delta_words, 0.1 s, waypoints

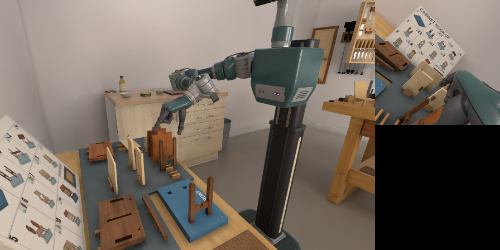R -69 250 672, -31 95 -9, -81 -31 -51, 61, tips 15 -5 124, 15 99 125, 6 43 74, -10 40 66, -22 39 59. Base. Camera 418, 1 32 95, 100 -2 0

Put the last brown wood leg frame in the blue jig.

R right 1 down 28 away 1 tipaway 0 close 1t500500500i500500500m500500500r500500500l500500500 B501500499
